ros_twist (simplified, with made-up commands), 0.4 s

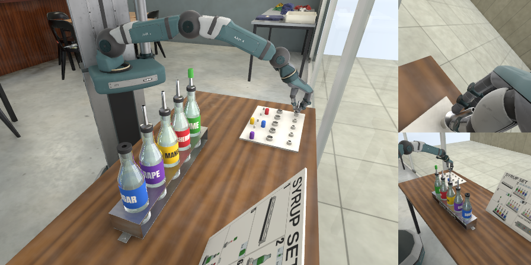R 529 631 51, 0 0 -100, 61 79 0, 3, tips 15 36 125, 24 56 125, 6 53 126. Base. Camera 1135 -167 506, -74 40 -54, 47 88 -1

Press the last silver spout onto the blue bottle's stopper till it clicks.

twist: {linear: {x: 0.001, y: -0.004, z: 0.032}, angular: {x: 0.00, y: 0.00, z: 0.00}}
gripper: {position: 0.000}
thumb: {thumb_x: 0.003, thumb_y: 0.018, thumb_z: -0.006}
index: {index_x: 0.000, index_y: -0.006, index_z: -0.003}
middle: {middle_x: 0.000, middle_y: -0.006, middle_z: -0.002}
cmd_vel: {linear: {x: 0.000, y: 0.000}, angular: {z: 0.000}}
